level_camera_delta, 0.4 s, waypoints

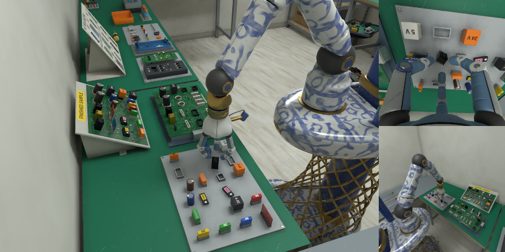R 72 633 669, 0 100 -1, -13 -1 -99, 36, tips 0 -26 147, 22 13 147, -22 13 147. Base. Camera 697, -1 62 79, 100 2 0

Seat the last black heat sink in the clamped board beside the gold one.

R500520501500502500499t500501500i499500500m501499500 B500500500
